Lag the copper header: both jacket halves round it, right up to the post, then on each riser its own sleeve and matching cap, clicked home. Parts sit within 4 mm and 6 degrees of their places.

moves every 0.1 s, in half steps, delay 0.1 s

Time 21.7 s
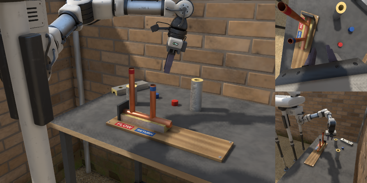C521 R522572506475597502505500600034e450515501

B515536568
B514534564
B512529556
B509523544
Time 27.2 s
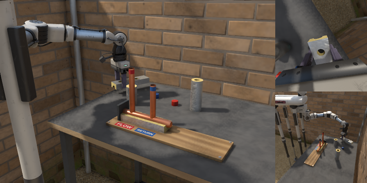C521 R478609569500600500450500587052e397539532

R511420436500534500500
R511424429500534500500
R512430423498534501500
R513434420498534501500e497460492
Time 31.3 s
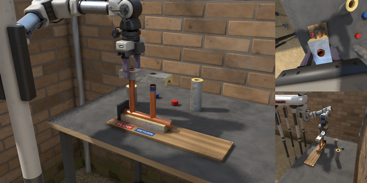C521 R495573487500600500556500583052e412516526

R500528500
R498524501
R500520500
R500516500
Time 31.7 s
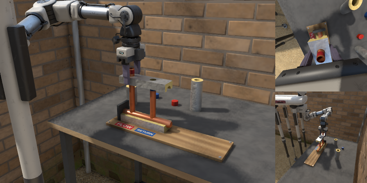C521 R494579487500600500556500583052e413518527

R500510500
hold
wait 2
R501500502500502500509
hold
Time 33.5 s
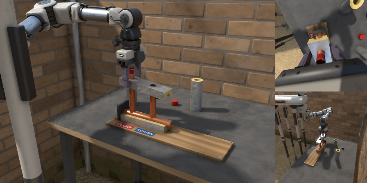C521 R494581487500600500557500582061e413520527

R500476500
R500470500
R500474500
R500480500
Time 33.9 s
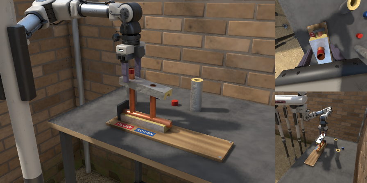C521 R495575487500600500557500582061e412517526

hold
hold
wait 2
R498500501503502501468
R498500504505506504500
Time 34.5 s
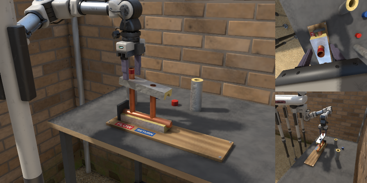C521 R495574487500600500557500582061e412516526

R494498506505514508500
R493498507508520512500
R494498506510526512500
R496498505513530513500e525480486
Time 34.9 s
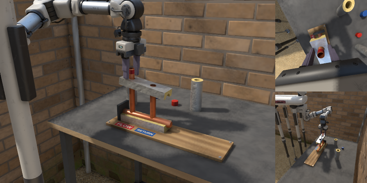C521 R494573488495600504564500577037e414515525

R498498504516530513500
R501496502516532513500
R501496502518532512500
R501498502517532511500
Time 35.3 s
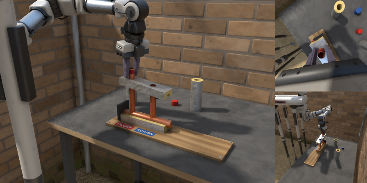C521 R493573489487598517580500560029e420512522

R503498501518530510500
R503498501518530510500
R503498501519532507500e519480485
R503498501519532507500
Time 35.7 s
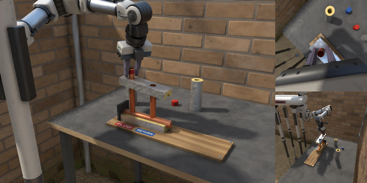C521 R494572489486594532591500541029e426509519

R502498499519532507500
R503500501519530504500
R503500501521530503500
R502498499520532501500
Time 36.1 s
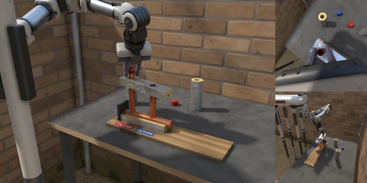C521 R494572489491587548598500519029e429506517

R502498499520532501500e504498495
R502500499520532501500e506510501
R502500499521530499500
R502500499519530497500
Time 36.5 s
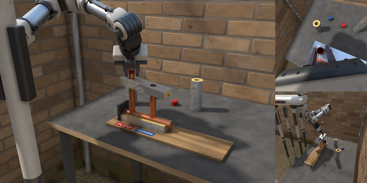C521 R495571489502579561600500496029e430505516

R502500499519530497500
R502502499517528496500
R502506499514522496500e496504505
R500512500511516498500e501516509
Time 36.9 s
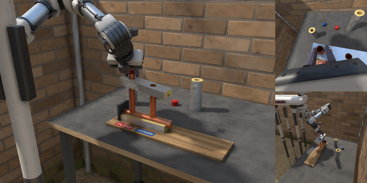C521 R495571489518570569597500474029e429503515

R500522500e505520508
R500534500
R500550500
R500564500
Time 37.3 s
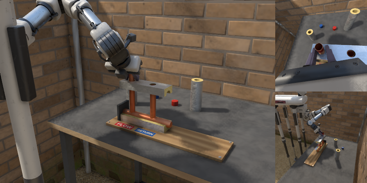C521 R495576489524566571595501467029e430507516

R500570500500502500500
R500572500
R499572498
R500570500e526538500
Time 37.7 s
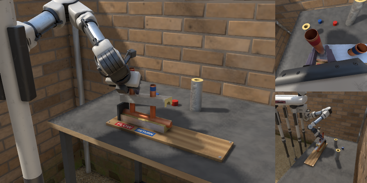C521 R495590489525566571594501467029e435515517

R500554500e519526500
R500534500
R499516498
hold
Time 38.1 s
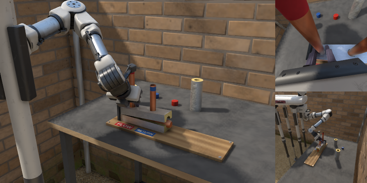C521 R495601489525566571594501467029e440521517

hold
hold
R501490502
R501478502498500501500
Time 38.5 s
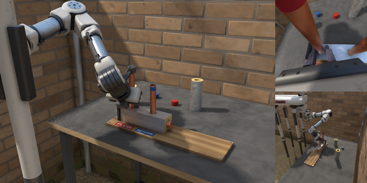C521 R495601489525566571594501467029e440522517

R501456502494500502500
R500438500488500503500
R500420500481500508500
R501408502477500508500e433454510
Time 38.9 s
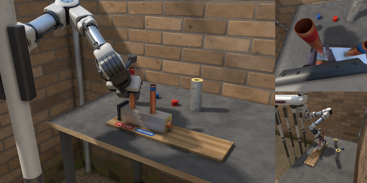C521 R495591489523571567594500467029e435517519

R502402503475500509500e433458508
R501402502475500509500e442468507
R501412502477500508500e456480505
R501428502483500506500
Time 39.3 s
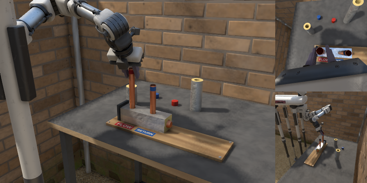C521 R495571489518583552594501467029e421508521

R498450501489500505500
R500470500492500503500
R500486500
hold
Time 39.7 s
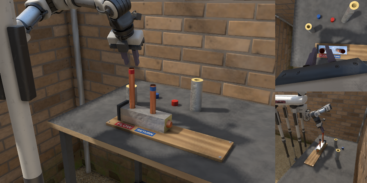C521 R495561489516588545594500466029e416507521

hold
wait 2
R502494506498502501540
R500488514498504501500
R499492534498508501500
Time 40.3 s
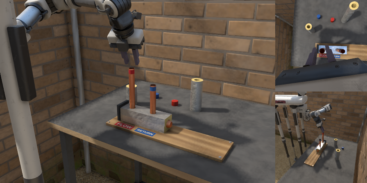C521 R495560490515588544594501466029e416507521

R499504553496514501500e452518517
R499524572496518501500
R499540582497520502500
R497552583495522503500
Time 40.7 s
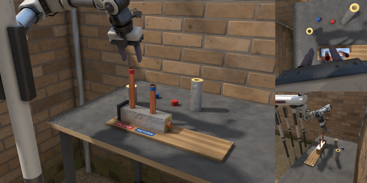C521 R495561500519589541591500458058e407511525

R497556580495522503500
R496560579495522503500e452548514
R498562578497520502500e457544511
R499564575497520502500e463548510
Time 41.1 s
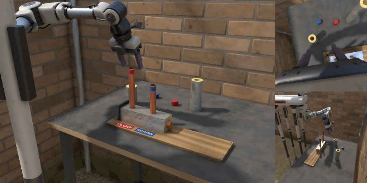C521 R494573517522592534583501444069e396522529

R498564570495522503500e471546507
R498560559497520502500
R498552544498516501500
R499540527498510501500
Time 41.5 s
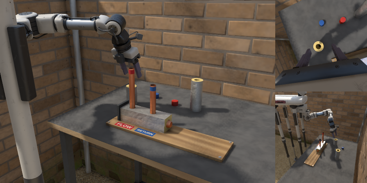C521 R494587532524593527573501432069e390532531

R499526513498506501500
R501512504
hold
hold
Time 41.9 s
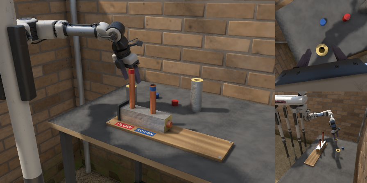C521 R494593536525594525569501428069e389536531

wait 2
R500510500500500500485
R500522500
R497538499
R497548499
